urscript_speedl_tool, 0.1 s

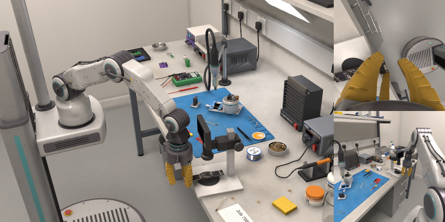R -19 913 1103, 0 100 0, -98 0 -19, 41. Camera 937, -4 50 87, 100 8 0

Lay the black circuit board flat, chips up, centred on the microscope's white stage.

speedl(in_tool([-0.011, 0.000, 0.043, 0.00, 0.00, 0.00]), a=5)
rq_move(169)
